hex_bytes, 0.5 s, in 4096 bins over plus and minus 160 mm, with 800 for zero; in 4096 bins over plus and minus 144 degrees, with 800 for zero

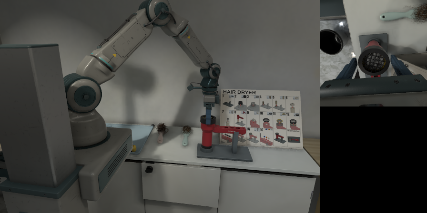R 218 378 987, 0 100 0, 18 0 98, 83. Base. Camera 557, -1 31 95, 100 2 0

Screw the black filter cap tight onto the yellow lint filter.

7FD80280F8007FF88A660800800800
